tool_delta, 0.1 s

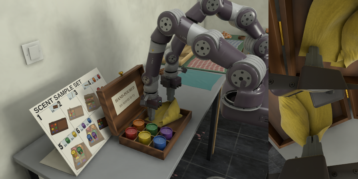R 153 561 998, 0 100 0, -69 0 72, 2. L 49 631 932, 0 100 0, 79 0 -62, 0. Base. Camera 650, -3 45 89, 100 6 0

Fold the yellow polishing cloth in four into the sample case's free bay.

R500500500500500500498 L500500497500500499501 B500500500
